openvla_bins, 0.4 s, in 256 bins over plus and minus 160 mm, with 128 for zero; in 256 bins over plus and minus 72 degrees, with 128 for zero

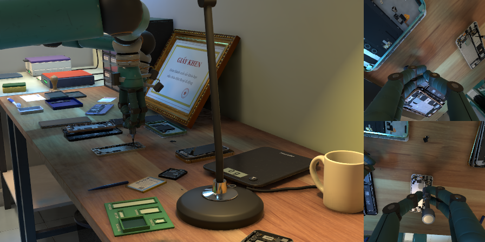R -130 3 1294, 3 97 24, 58 18 -79, 4, tips 0 -10 145, 12 11 146, -12 12 146. L -152 6 1442, -17 98 1, -34 -5 -94, 0, tips 0 6 145, 12 -4 146, -12 -3 146. Base. Camera 391, -2 -97 -25

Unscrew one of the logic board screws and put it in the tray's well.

128 133 129 128 129 128 0 128 123 131 128 132 130 128 131 130 128 128 128 128 128 128 0 128 128 128 128 128 128 128 128 128 128 128 128
